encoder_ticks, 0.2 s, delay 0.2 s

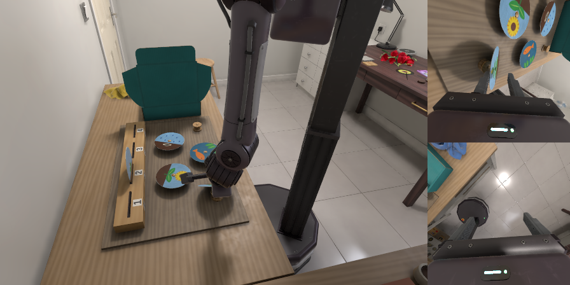R joints -5 118 -4 106 -72 24 110, 389 -474 400, 0 0 -100, 0 -100 0, 110. L joints -2 96 -88 96 20 33 -55, 161 435 99, 29 -54 -79, 37 -70 61, 40. Torso joints 908. Base. Camera -32 921 637, 31 -73 -60, -92 -39 0
1989,3393,2004,3256,1224,2325,3303,110,2026,3140,1049,3137,2278,2420,1417,40,908,0,0,2048

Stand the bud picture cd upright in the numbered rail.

1989,3393,2004,3256,1224,2325,3303,110,2025,3140,1048,3138,2280,2419,1416,0,908,0,0,2048
